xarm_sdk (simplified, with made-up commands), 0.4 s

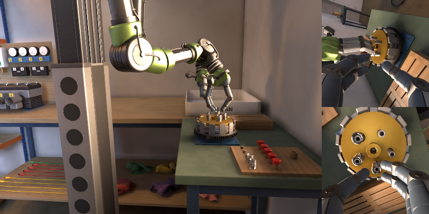R 402 60 969, 0 0 -100, -91 41 0, 18, tips 0 -18 146, 12 17 147, -12 17 147. L 362 173 1015, 9 -87 -48, -20 46 -87, 21, tips 0 20 145, 12 -18 146, -12 -18 146. Base. Camera 296 -873 1167, -13 97 -20, 99 12 -3
right.set_servo_cartesian([402.0, 59.7, 969.3, 179.9, -0.2, -114.3])
right.set_gripper_position(122)
right.move_thumb(0.0, -18.4, 145.5)
right.move_index(11.5, 17.1, 147.0)
right.move_middle(-11.5, 16.5, 147.2)
left.set_servo_cartesian([361.7, 173.3, 1014.7, -118.9, -7.6, -169.9])
left.set_gripper_position(141)
left.move_thumb(0.0, 19.9, 145.4)
left.move_index(11.5, -18.2, 146.4)
left.move_middle(-11.5, -18.1, 146.3)
base.move(0.0, 0.0, 0.0)

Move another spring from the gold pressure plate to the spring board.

right.set_servo_cartesian([402.6, 60.0, 957.5, 180.3, -0.1, -114.3])
right.set_gripper_position(0)
right.move_thumb(0.0, -12.2, 145.5)
right.move_index(11.5, 10.9, 146.8)
right.move_middle(-11.5, 11.7, 147.1)
left.set_servo_cartesian([361.8, 173.5, 1014.7, -118.9, -7.7, -169.9])
left.set_gripper_position(140)
left.move_thumb(0.0, 19.6, 145.4)
left.move_index(11.5, -18.3, 146.3)
left.move_middle(-11.5, -17.5, 146.3)
